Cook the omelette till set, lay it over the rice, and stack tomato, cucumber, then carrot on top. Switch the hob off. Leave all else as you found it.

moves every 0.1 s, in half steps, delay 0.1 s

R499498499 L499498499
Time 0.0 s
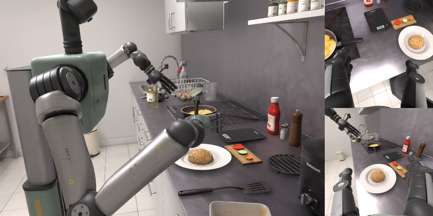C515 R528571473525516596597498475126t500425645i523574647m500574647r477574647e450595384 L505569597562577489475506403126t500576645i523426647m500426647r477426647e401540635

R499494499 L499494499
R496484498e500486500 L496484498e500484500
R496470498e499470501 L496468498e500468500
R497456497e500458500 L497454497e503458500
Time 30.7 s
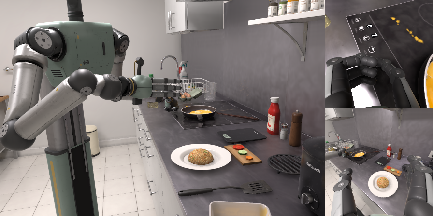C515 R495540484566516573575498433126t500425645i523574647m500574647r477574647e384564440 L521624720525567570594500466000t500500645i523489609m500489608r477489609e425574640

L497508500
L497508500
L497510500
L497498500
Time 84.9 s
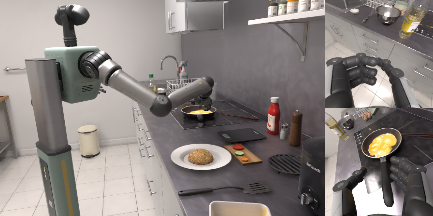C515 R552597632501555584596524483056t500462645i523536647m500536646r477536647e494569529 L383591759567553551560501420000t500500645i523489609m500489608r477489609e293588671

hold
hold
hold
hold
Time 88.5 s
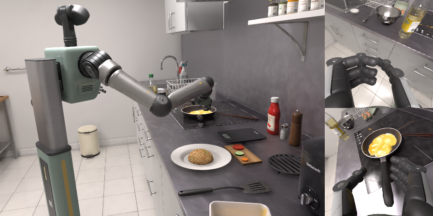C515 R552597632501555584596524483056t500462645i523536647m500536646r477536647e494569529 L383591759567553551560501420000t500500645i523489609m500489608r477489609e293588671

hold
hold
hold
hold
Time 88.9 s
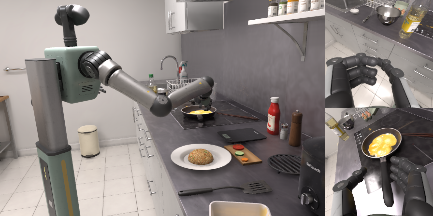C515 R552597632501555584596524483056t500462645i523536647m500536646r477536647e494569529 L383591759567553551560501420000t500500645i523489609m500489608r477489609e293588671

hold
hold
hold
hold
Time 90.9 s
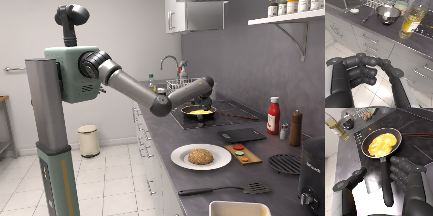C515 R552597632501555584596524483056t500462645i523536647m500536646r477536647e494569529 L383591759567553551560501420000t500500645i523489609m500489608r477489609e293588671

hold
hold
hold
hold
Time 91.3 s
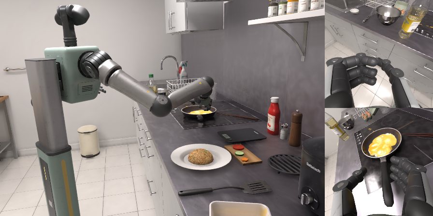C515 R552597632501555584596524483056t500462645i523536647m500536646r477536647e494569529 L383591759567553551560501420000t500500645i523489609m500489608r477489609e293588671

hold
hold
hold
hold
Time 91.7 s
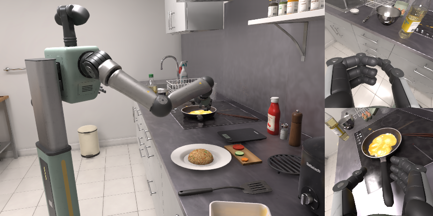C515 R552597632501555584596524483056t500462645i523536647m500536646r477536647e494569529 L383591759567553551560501420000t500500645i523489609m500489608r477489609e293588671

hold
hold
hold
hold
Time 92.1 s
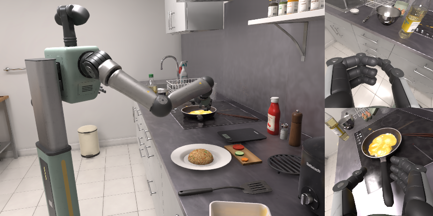C515 R552597632501555584596524483056t500462645i523536647m500536646r477536647e494569529 L383591759567553551560501420000t500500645i523489609m500489608r477489609e293588671

hold
hold
hold
hold
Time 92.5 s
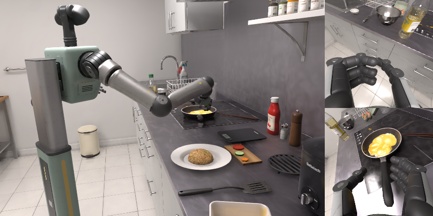C515 R552597632501555584596524483056t500462645i523536647m500536646r477536647e494569529 L383591759567553551560501420000t500500645i523489609m500489608r477489609e293588671

hold
hold
hold
hold
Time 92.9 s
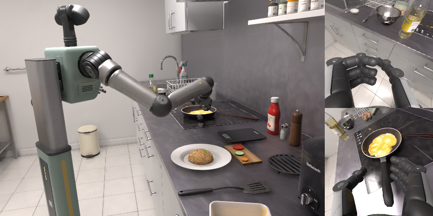C515 R552597632501555584596524483056t500462645i523536647m500536646r477536647e494569529 L383591759567553551560501420000t500500645i523489609m500489608r477489609e293588671

hold
hold
hold
hold
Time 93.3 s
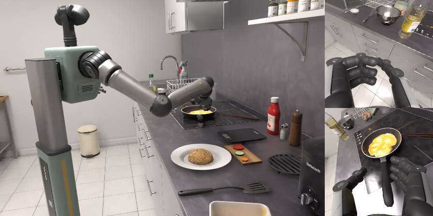C515 R552597632501555584596524483056t500462645i523536647m500536646r477536647e494569529 L383591759567553551560501420000t500500645i523489609m500489608r477489609e293588671

hold
hold
hold
hold
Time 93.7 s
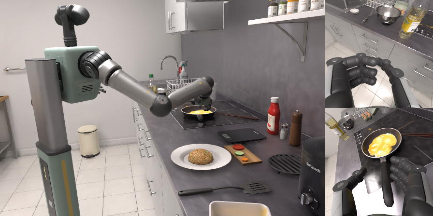C515 R552597632501555584596524483056t500462645i523536647m500536646r477536647e494569529 L383591759567553551560501420000t500500645i523489609m500489608r477489609e293588671

hold
hold
hold
hold
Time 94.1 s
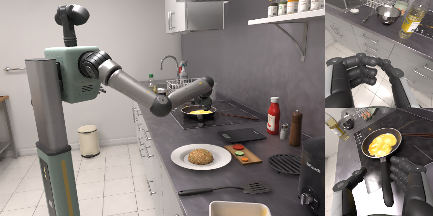C515 R552597632501555584596524483056t500462645i523536647m500536646r477536647e494569529 L383591759567553551560501420000t500500645i523489609m500489608r477489609e293588671

hold
hold
hold
hold
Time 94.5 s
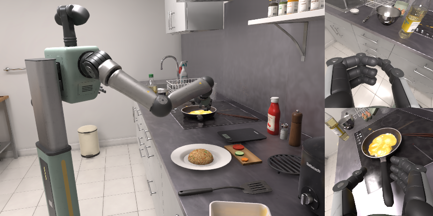C515 R552597632501555584596524483056t500462645i523536647m500536646r477536647e494569529 L383591759567553551560501420000t500500645i523489609m500489608r477489609e293588671

hold
hold
hold
hold
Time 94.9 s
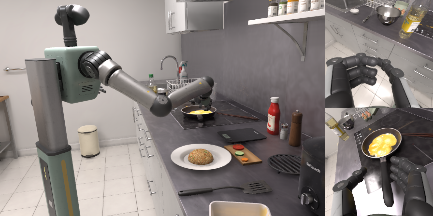C515 R552597632501555584596524483056t500462645i523536647m500536646r477536647e494569529 L383591759567553551560501420000t500500645i523489609m500489608r477489609e293588671

hold
hold
hold
hold
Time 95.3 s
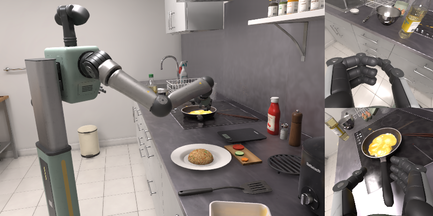C515 R552597632501555584596524483056t500462645i523536647m500536646r477536647e494569529 L383591759567553551560501420000t500500645i523489609m500489608r477489609e293588671

hold
hold
hold
hold
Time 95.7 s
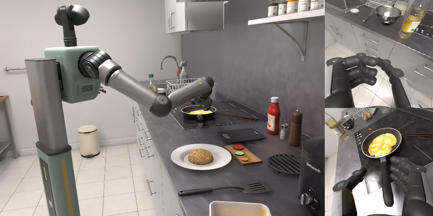C515 R552597632501555584596524483056t500462645i523536647m500536646r477536647e494569529 L383591759567553551560501420000t500500645i523489609m500489608r477489609e293588671

hold
hold
hold
hold
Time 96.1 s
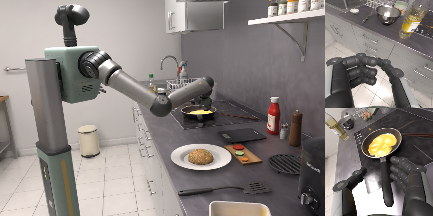C515 R552597632501555584596524483056t500462645i523536647m500536646r477536647e494569529 L383591759567553551560501420000t500500645i523489609m500489608r477489609e293588671

hold
hold
hold
hold
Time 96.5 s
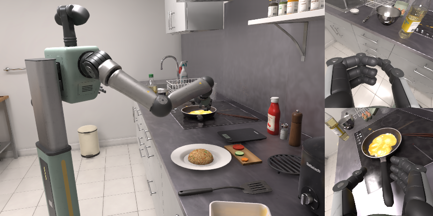C515 R552597632501555584596524483056t500462645i523536647m500536646r477536647e494569529 L383591759567553551560501420000t500500645i523489609m500489608r477489609e293588671

hold
hold
hold
hold
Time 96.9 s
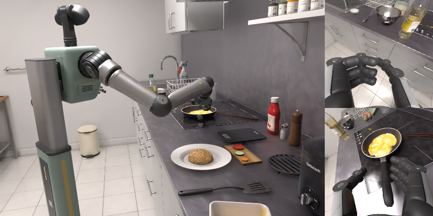C515 R552597632501555584596524483056t500462645i523536647m500536646r477536647e494569529 L383591759567553551560501420000t500500645i523489609m500489608r477489609e293588671

hold
hold
hold
hold
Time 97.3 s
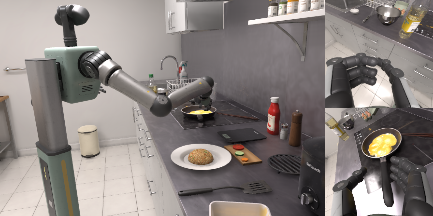C515 R552597632501555584596524483056t500462645i523536647m500536646r477536647e494569529 L383591759567553551560501420000t500500645i523489609m500489608r477489609e293588671

hold
hold
hold
hold
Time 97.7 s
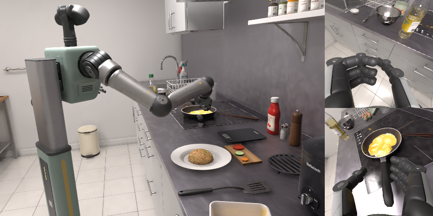C515 R552597632501555584596524483056t500462645i523536647m500536646r477536647e494569529 L383591759567553551560501420000t500500645i523489609m500489608r477489609e293588671

hold
hold
hold
hold
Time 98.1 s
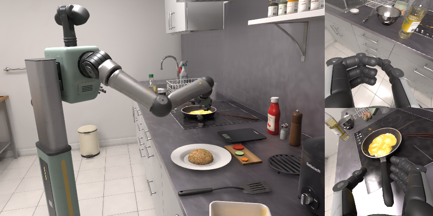C515 R552597632501555584596524483056t500462645i523536647m500536646r477536647e494569529 L383591759567553551560501420000t500500645i523489609m500489608r477489609e293588671

hold
hold
hold
hold
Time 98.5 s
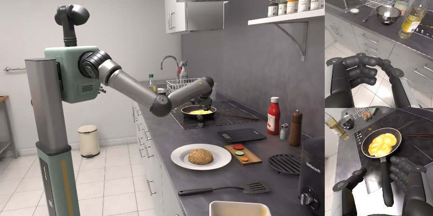C515 R552597632501555584596524483056t500462645i523536647m500536646r477536647e494569529 L383591759567553551560501420000t500500645i523489609m500489608r477489609e293588671

hold
hold
hold
hold
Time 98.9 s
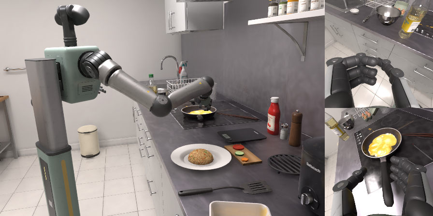C515 R552597632501555584596524483056t500462645i523536647m500536646r477536647e494569529 L383591759567553551560501420000t500500645i523489609m500489608r477489609e293588671

hold
hold
hold
hold
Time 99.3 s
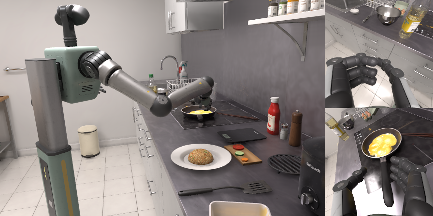C515 R552597632501555584596524483056t500462645i523536647m500536646r477536647e494569529 L383591759567553551560501420000t500500645i523489609m500489608r477489609e293588671

hold
hold
hold
hold
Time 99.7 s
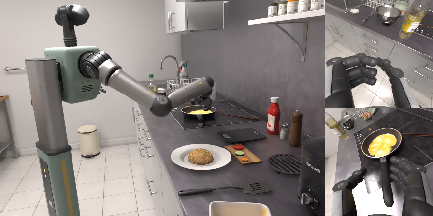C515 R552597632501555584596524483056t500462645i523536647m500536646r477536647e494569529 L383591759567553551560501420000t500500645i523489609m500489608r477489609e293588671

hold
hold
hold
hold
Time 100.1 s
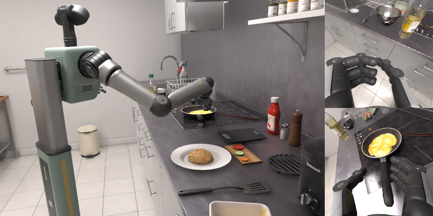C515 R552597632501555584596524483056t500462645i523536647m500536646r477536647e494569529 L383591759567553551560501420000t500500645i523489609m500489608r477489609e293588671

hold
hold
hold
hold
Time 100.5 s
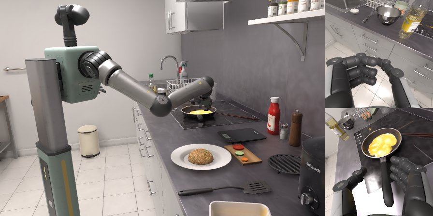C515 R552597632501555584596524483056t500462645i523536647m500536646r477536647e494569529 L383591759567553551560501420000t500500645i523489609m500489608r477489609e293588671

hold
hold
hold
hold
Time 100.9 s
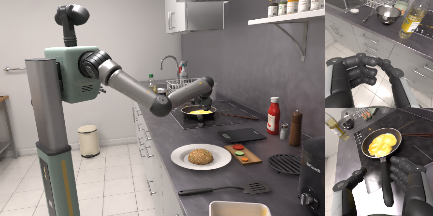C515 R552597632501555584596524483056t500462645i523536647m500536646r477536647e494569529 L383591759567553551560501420000t500500645i523489609m500489608r477489609e293588671

hold
hold
hold
hold
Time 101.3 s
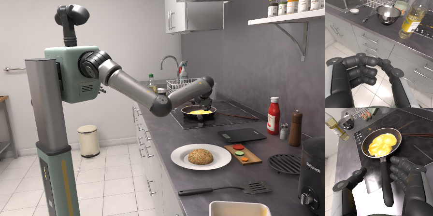C515 R552597632501555584596524483056t500462645i523536647m500536646r477536647e494569529 L383591759567553551560501420000t500500645i523489609m500489608r477489609e293588671

hold
hold
hold
hold
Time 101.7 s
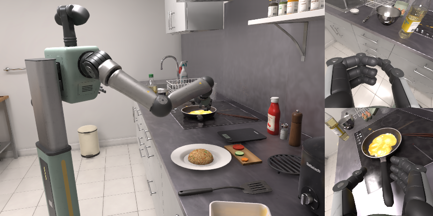C515 R552597632501555584596524483056t500462645i523536647m500536646r477536647e494569529 L383591759567553551560501420000t500500645i523489609m500489608r477489609e293588671

hold
hold
hold
hold
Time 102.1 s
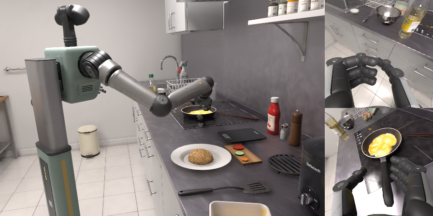C515 R552597632501555584596524483056t500462645i523536647m500536646r477536647e494569529 L383591759567553551560501420000t500500645i523489609m500489608r477489609e293588671

hold
hold
hold
hold
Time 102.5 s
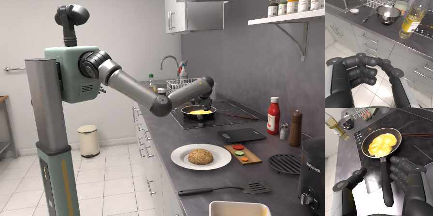C515 R552597632501555584596524483056t500462645i523536647m500536646r477536647e494569529 L383591759567553551560501420000t500500645i523489609m500489608r477489609e293588671

hold
hold
hold
hold
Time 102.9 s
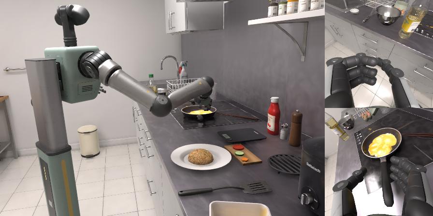C515 R552597632501555584596524483056t500462645i523536647m500536646r477536647e494569529 L383591759567553551560501420000t500500645i523489609m500489608r477489609e293588671

hold
hold
hold
hold
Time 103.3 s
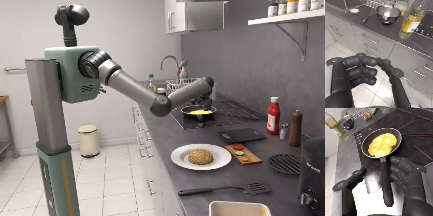C515 R552597632501555584596524483056t500462645i523536647m500536646r477536647e494569529 L383591759567553551560501420000t500500645i523489609m500489608r477489609e293588671

hold
hold
hold
hold
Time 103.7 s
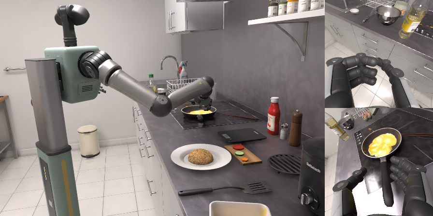C515 R552597632501555584596524483056t500462645i523536647m500536646r477536647e494569529 L383591759567553551560501420000t500500645i523489609m500489608r477489609e293588671

hold
hold
hold
hold
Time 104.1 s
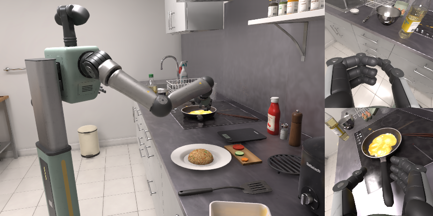C515 R552597632501555584596524483056t500462645i523536647m500536646r477536647e494569529 L383591759567553551560501420000t500500645i523489609m500489608r477489609e293588671

hold
hold
hold
hold
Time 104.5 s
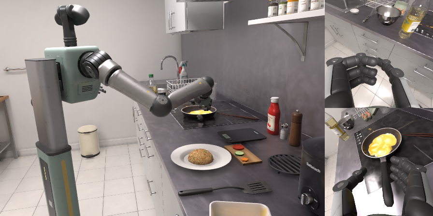C515 R552597632501555584596524483056t500462645i523536647m500536646r477536647e494569529 L383591759567553551560501420000t500500645i523489609m500489608r477489609e293588671

hold
hold
hold
hold
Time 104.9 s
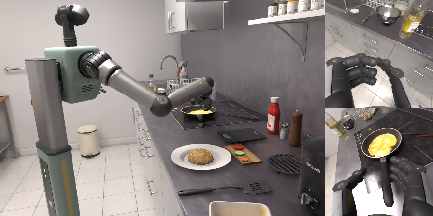C515 R552597632501555584596524483056t500462645i523536647m500536646r477536647e494569529 L383591759567553551560501420000t500500645i523489609m500489608r477489609e293588671

hold
hold
hold
hold
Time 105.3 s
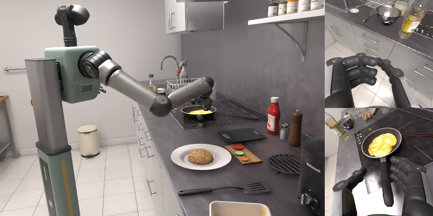C515 R552597632501555584596524483056t500462645i523536647m500536646r477536647e494569529 L383591759567553551560501420000t500500645i523489609m500489608r477489609e293588671

hold
hold
hold
R497510508t500502500i500498500m500499500r500498500
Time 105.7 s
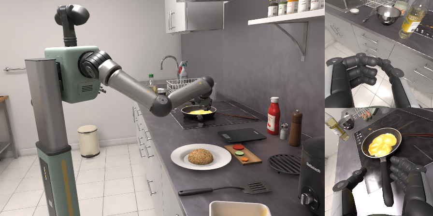C515 R552597632501555584596524483056t500462645i523536647m500536646r477536647e494569529 L383591759567553551560501420000t500500645i523489609m500489608r477489609e293588671

R499524520i500499500r500499500
R501540530t500502500i500499500r500499500
R500550535t500502500i500498500m500498500r500498500
R500554535t500502500m500499500
